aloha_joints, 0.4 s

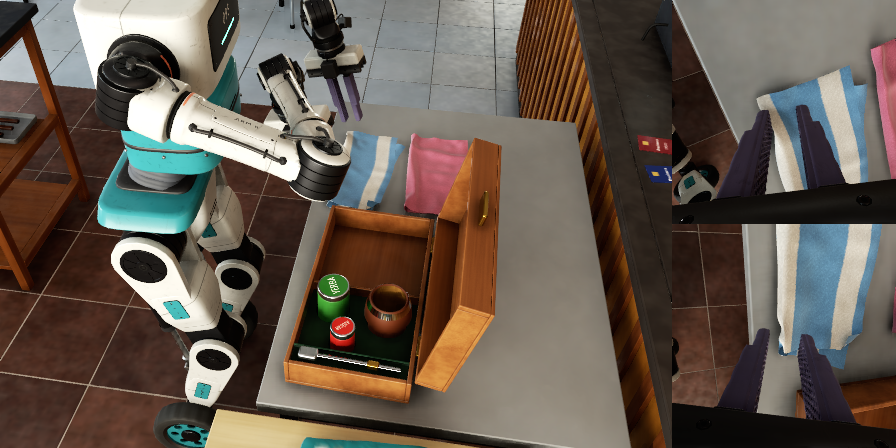R joints 72 9 -99 123 52 -96 36, 312 17 61, 31 3 -95, 93 -21 30, 29. L joints 65 72 -89 138 -127 71 149, 356 245 62, 29 -7 -95, 93 -21 30, 25. Torso joints 387. Base. Camera 451 -1074 973, -7 72 -69, 99 10 0
[1.142, 1.257, -1.559, 2.416, -2.215, 1.241, 2.602, 0.20, 1.264, 0.158, -1.730, 2.150, 0.903, -1.674, 0.636, 0.23, 0.387, 0.000, 0.000, 0.000]

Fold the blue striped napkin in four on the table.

[1.264, 1.057, -1.515, 2.201, -1.943, 1.362, 2.234, 0.31, 1.224, 0.128, -1.608, 2.087, 1.001, -1.709, 0.848, 0.31, 0.387, 0.000, 0.000, 0.000]
